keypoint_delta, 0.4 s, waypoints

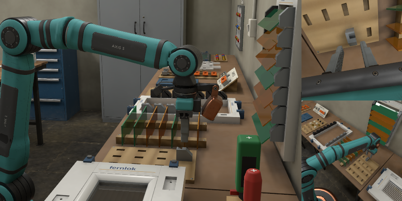R 99 391 1060, 1 100 0, 15 0 99, 38. Base. Camera 483, 0 26 97, 100 1 0

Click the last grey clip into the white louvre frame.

R499556502500500499500501499 B500500500
